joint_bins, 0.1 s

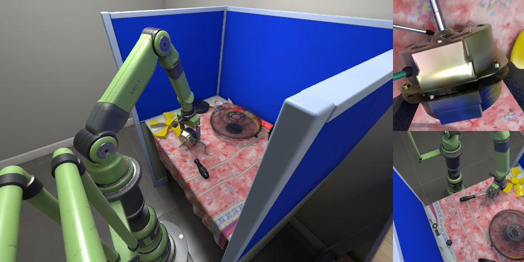R joints -22 49 109 -8 19 1, 388 156 54, 10 3 -99, -32 95 -1, 92. Camera 47 -410 646, 42 63 -65, 83 -56 0

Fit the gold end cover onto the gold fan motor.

130 127 129 138 126 118 216
